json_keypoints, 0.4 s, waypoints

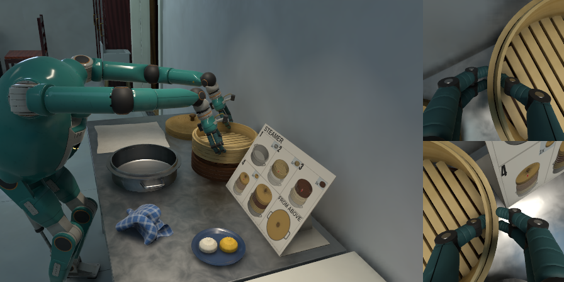R 740 -68 148, 47 -5 -88, -11 -99 0, 9, tips 0 -14 145, 12 11 146, -12 11 146. L 769 208 143, 46 -4 -88, -10 -100 -1, 9, tips 0 13 145, 12 -12 146, -12 -13 146. Base. Camera 728 -1331 764, -2 91 -42, 100 5 6
{"right": {"points": [684.0, -62.0, 254.2, 741.9, -53.9, 148.5, 738.8, -82.2, 148.4], "thumb": [0.0, -14.4, 144.7], "index": [11.5, 11.0, 145.9], "middle": [-11.5, 11.5, 146.2]}, "left": {"points": [713.5, 213.0, 249.4, 767.9, 194.1, 143.1, 770.7, 222.7, 143.3], "thumb": [0.0, 13.3, 145.1], "index": [11.5, -12.1, 146.4], "middle": [-11.5, -12.8, 146.5]}, "base": [0.0, 0.0, 0.000]}

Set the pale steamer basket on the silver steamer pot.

{"right": {"points": [676.3, -66.0, 392.4, 733.8, -62.0, 286.7, 731.6, -81.9, 286.6], "thumb": [0.0, 10.9, 131.1], "index": [11.5, -8.3, 136.5], "middle": [-11.5, -8.7, 136.5]}, "left": {"points": [705.2, 209.6, 387.5, 760.0, 195.3, 281.3, 761.8, 215.2, 281.4], "thumb": [0.0, -12.9, 130.6], "index": [11.5, 8.8, 136.6], "middle": [-11.5, 9.1, 136.5]}, "base": [0.0, -0.1, 0.000]}
